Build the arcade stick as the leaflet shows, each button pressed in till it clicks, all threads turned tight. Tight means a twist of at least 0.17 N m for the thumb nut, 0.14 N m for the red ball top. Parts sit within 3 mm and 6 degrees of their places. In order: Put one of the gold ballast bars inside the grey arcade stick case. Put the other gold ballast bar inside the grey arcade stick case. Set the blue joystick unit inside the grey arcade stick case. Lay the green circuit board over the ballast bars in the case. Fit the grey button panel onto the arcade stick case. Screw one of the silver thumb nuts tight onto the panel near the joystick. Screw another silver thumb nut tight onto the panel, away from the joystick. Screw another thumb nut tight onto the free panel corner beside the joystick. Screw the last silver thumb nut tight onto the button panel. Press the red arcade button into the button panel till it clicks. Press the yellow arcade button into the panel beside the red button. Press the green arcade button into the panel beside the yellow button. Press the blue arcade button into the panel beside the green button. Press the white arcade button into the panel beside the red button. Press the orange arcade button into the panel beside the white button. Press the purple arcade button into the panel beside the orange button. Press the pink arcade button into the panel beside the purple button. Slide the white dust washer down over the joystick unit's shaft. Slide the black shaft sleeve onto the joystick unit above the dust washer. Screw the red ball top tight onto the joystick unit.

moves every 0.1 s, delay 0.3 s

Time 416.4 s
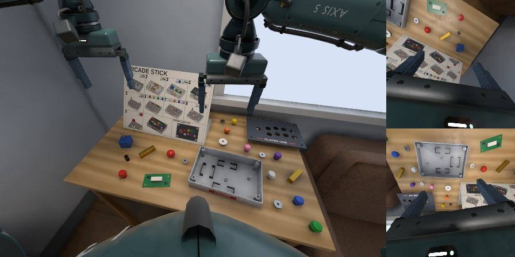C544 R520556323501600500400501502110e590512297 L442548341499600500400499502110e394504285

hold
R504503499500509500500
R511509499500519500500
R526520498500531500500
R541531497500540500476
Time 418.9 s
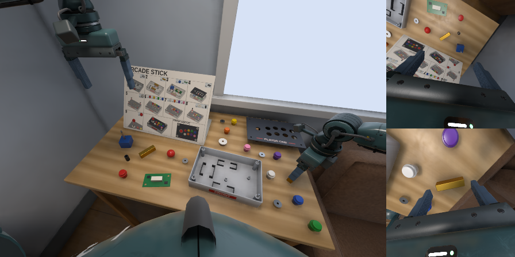C544 R594618317500600500581500558086e632539255 L442548341499600500400499502110e394504285

R499515499
R499518499
R500515500500500500472
R500509500
R500504500
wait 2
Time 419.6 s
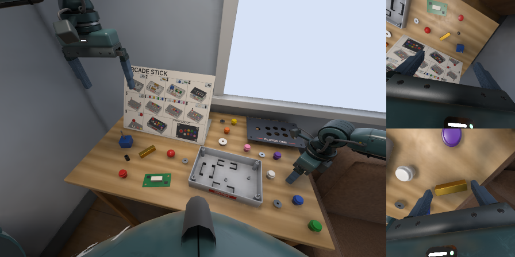C544 R594623316500600500581501558086e631540257 L442548341499600500400499502110e394504285

R500495500
R499487500
R497474501500504500500
R492463502500508500500
R482460504500514500500e498488505 Le500500500
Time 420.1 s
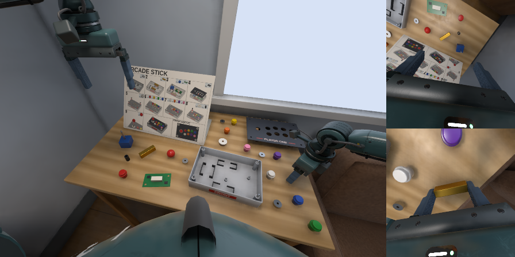C544 R594624316500600499581501558069e631540257 L442548341499600500400499502110e394504285

R470463506500521500500
R455472508500527499500
R444480509500532500500
R438489507500533500500
R437496504500532500500e473493545
